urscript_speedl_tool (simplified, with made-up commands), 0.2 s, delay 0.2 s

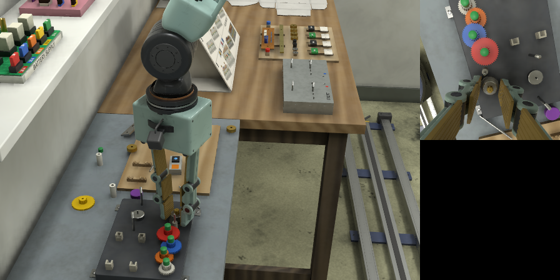R -68 710 881, 0 100 0, -88 0 48, 33. Base. Camera 759, 0 53 85, 100 0 0

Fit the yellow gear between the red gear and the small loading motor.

speedl(in_tool([0.002, 0.003, -0.072, -0.01, 0.01, 0.02]), a=5)
rq_move(209)
set_base([0.000, 0.000, 0.00])
